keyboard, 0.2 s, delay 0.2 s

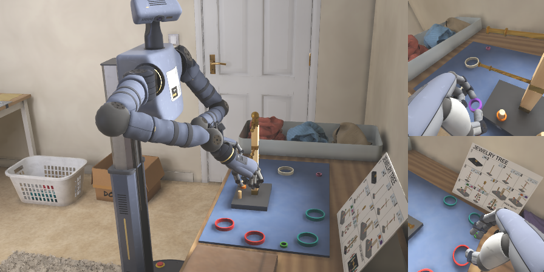R 117 672 1331, 4 96 29, 99 0 -14, 26, tips 15 26 124, 23 68 125, 6 67 125, -10 41 66, -22 39 59. L 103 770 1725, 29 88 -37, -79 0 -61, 11, tips 18 -29 107, 18 -64 108, 6 -45 64, -10 -42 58, -22 -41 52. Base. Camera 892, -1 35 94, 100 4 0

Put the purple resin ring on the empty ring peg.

L> d5 f14 s45 q3 x4
